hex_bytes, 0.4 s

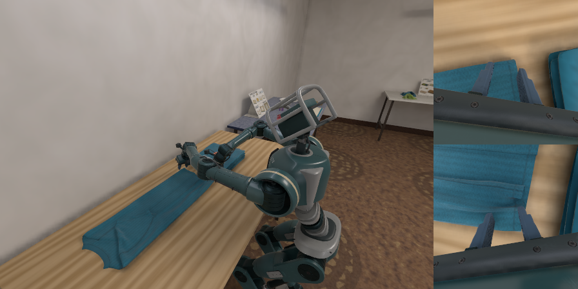R -43 719 1075, -45 89 8, 18 0 98, 41. L -211 719 1188, -29 86 42, 82 0 57, 40. Base. Camera 1530, 0 43 90, 100 -1 0

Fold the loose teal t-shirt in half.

77C7F590F800800800A147547F98F4800800800A2C800800800
